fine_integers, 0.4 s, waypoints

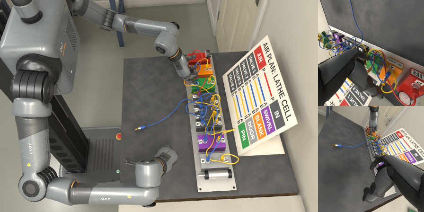R 438 -345 121, 0 1 -100, 57 82 1, 39, tips 17 8 115, 27 84 117, 6 44 75, -13 40 66. L 597 107 106, 74 39 -55, 0 81 58, 70, tips 17 13 122, 29 -104 124, 6 -43 75, -13 -40 66. Base. Camera 453 -737 1137, -2 54 -84, 100 -3 -5
43833,-34543,12106,9426,29964,90,3932,1673,816,11528,2717,8399,11700,560,4397,7509,-1310,4008,6638,59658,10727,10587,3149,22170,7108,6990,1721,1262,12173,2887,-10417,12413,560,-4341,7454,-1312,-4032,6642,0,0,0

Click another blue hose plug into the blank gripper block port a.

43919,-34634,12122,9425,29965,89,3999,1636,901,11533,2716,8443,11711,560,4394,7409,-1329,4018,6608,61057,10679,10187,3157,22166,7104,7028,1733,1275,12169,2925,-10501,12422,560,-4352,7425,-1332,-4060,6627,1,0,0
